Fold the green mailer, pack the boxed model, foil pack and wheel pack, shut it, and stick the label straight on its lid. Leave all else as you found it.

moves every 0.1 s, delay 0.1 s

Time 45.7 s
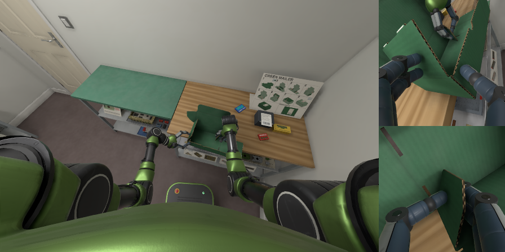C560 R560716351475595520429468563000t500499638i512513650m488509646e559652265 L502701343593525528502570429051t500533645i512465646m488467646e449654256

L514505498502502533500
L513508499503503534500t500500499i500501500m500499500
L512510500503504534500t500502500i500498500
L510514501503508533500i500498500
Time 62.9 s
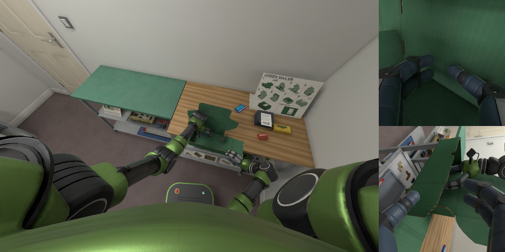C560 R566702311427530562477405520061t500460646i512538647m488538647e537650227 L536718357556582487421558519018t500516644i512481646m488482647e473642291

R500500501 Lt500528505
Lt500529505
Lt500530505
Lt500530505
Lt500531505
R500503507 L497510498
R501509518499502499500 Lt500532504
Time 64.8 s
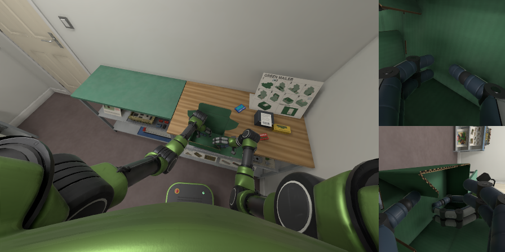C560 R548705333411544510456410506061t500460646i512538647m488538647e560654249 L537717357556582487421558519020t500519645i512481646m488482647e473642291

R501500501500501500500
R523499512500511502500
R539499512500519504500
R547499501501525505500
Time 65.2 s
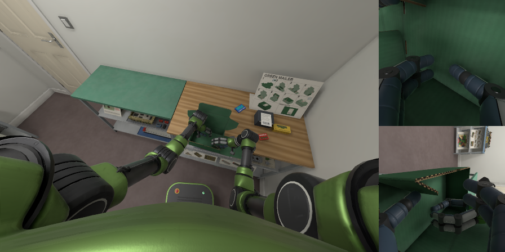C560 R551704335411543516457410508060t500461646i512538647m488538647e560654249 L537717357556582487421558519021t500519645i512481646m488482647e473642291

R546501484502528507500
R543502470504531508500
R536506456506533509500
R527511442507535510500
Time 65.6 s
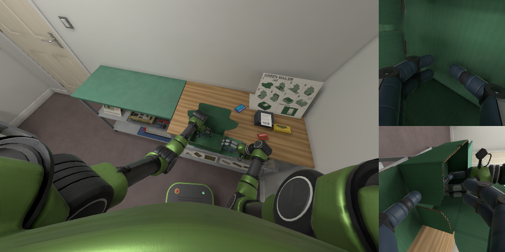C560 R565705329417536543468407516060t500461646i512538647m488538647e556654242 L537717357556582487421558519021t500519645i512481646m488482647e473642291

R522518439508533510500
R523524447508528509500
R527534461508523508500
R530544471508520507500
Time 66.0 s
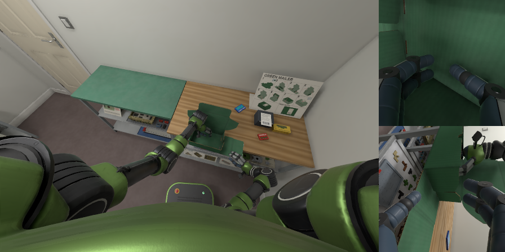C560 R575710311436521573486402516060t500461646i512538647m488538647e539652233 L537717358557582487421558519021t500519645i512481646m488482647e474642292

R526552479507517506500
R518555488505513504500
R509554496503510502500
R504550503502508501500 Lt500533503
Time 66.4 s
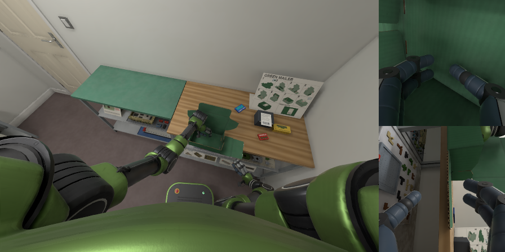C560 R583727304450510586495401509060t500461646i512538647m488538647e542653240 L537717358556582487421558519021t500519645i512481646m488482647e473642291

R504538510
R506522518
R509509528499501499500
R511503539 Lt500532503
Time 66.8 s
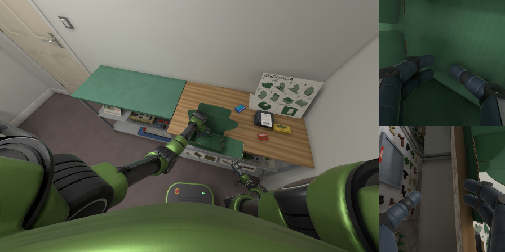C560 R586739308454508589497400507060t500461646i512538647m488538647e553654243 L537717358556582487421558519021t500519645i512481646m488482647e473642291

R511500538 Lt500532504
R507500525
R502500511
hold
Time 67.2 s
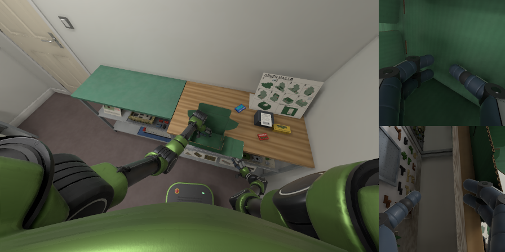C560 R589739318455509589496400508060t500461646i512538647m488538647e560654245 L537717357556582487421558519021t500519645i512481646m488482647e473642291

hold
hold
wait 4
R498488502500498500500
R496473503500496500500
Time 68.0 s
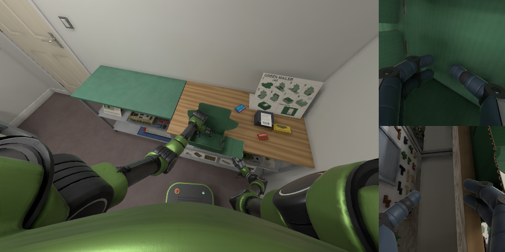C560 R589739319454509589496400508060t500461646i512538647m488538647e559654245 L537717358556582487421558519021t500519645i512481646m488482647e473642291

R493455504500494500500
R489445505499492500500
R484443506498489499500i500500499
R479447508497485498500
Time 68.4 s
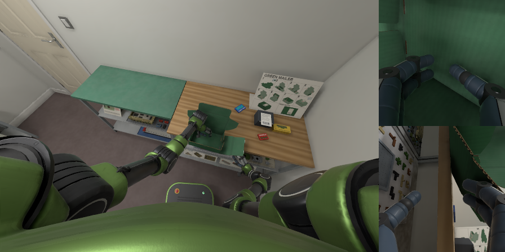C560 R586725320448510585495400508059t500461646i512537647m488538647e552654241 L537717358556582487421558519021t500519645i512481646m488482647e473642291

R474455511496481496500 Lt500532504
R471461515495478495500i500503500
R469469518493474492500
R469476520491471490500i500504501 Lt500531504
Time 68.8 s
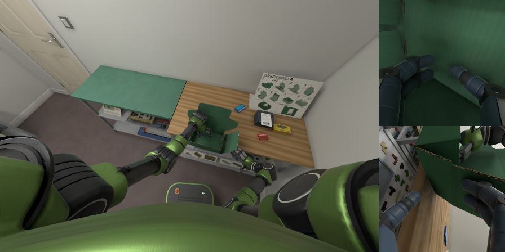C560 R576708324429519568486402513059t500461646i512536646m488538647e549654237 L537717358556582487421558519021t500519645i512481646m488482647e473642292

R471484522489471486500i500505501
R474491524489473482500
R478498524488477477500i500504500
R481504521488481474500t500501500i500501500m500499500
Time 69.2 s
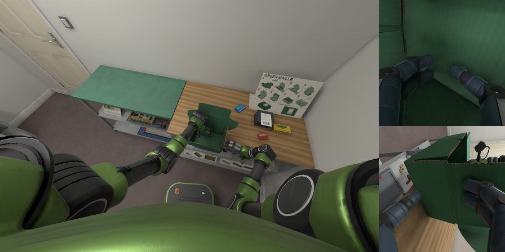C560 R568705329418538542466407517060t500461646i512539647m488538647e555654241 L537717358556582487421558519021t500519645i512481646m488482647e473642291

R485508518488487471500t500504499i500496499m500496499
R488511516488493468500t500509499i500491500m500493499
R489511514489497467500t500517496i500485498m500485498
R490511513489499467500t500516497i500486498m500485498
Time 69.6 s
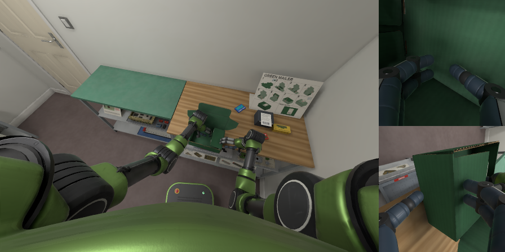C560 R563708335434572521431431523048t500470644i512535646m488535646e559654247 L537717358556582487421558519021t500519645i512481646m488482647e473642292

R493511511490500467500t500510498i500489499m500488499
R495513508489501466500t500502501m500492500
R493516503489501466500t500500501m500493500
R489518500489501466500t500495503i500502501m500501501
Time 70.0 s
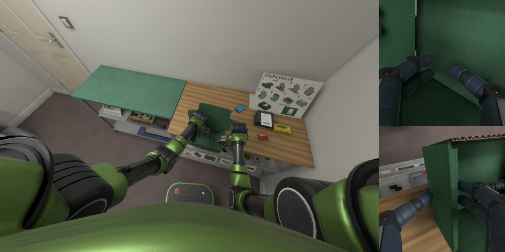C560 R562712338467594511411465529032t500478643i512528645m488528646e558654251 L537717357556582487421558519020t500519645i512481646m488482647e473642291

R485520496489500466500t500500501i500500501m500499500
R485518496490500468500t500505499i500496500m500495499
R490512496494500481500t500516494i500487497m500487497 Lt500532504
R497505498499500496500t500523489i500480494m500480494
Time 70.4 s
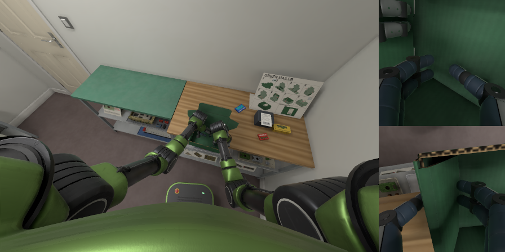C560 R558717336500600500405500531032t500478644i512527646m488527646e556653257 L537717357556582487421558519020t500519645i512481646m488482647e473642291

R500501498502500508500t500524489
R502499498503500513500t500525489i500483495m500483495
R502498498504500514500
R501498499504500514500i500484495m500484495
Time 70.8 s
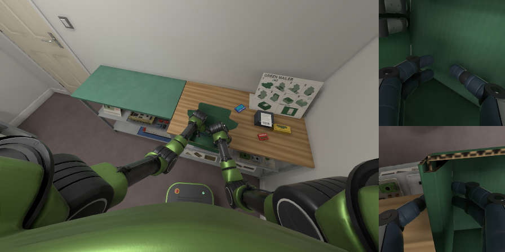C560 R559718335492600502405491531013t500487641i512517644m488517644e556654255 L536717358556582487420557519021t500520645i512481646m488482647e473642291

R501497500505500514500t500520491i500485495m500485495
R501496500505500514500t500519492i500487496m500488496
R501496500505500515500t500519491
R502496501505500515500t500520491i500488496m500489496
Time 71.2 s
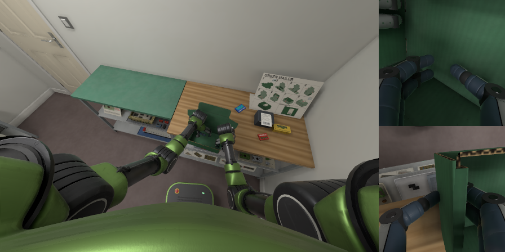C560 R559717335476597507408475531004t500491641i512512644m488512644e558654251 L536717358556582488420557519022t500520645i512481646m488482647e473642291

R502496500505500515500t500520490i500487495m500487495
R502495500505500514500i500486494m500486494
R502495500505500514500t500520490i500484493m500484493
R502495500505500514500i500483492 Lt500530503
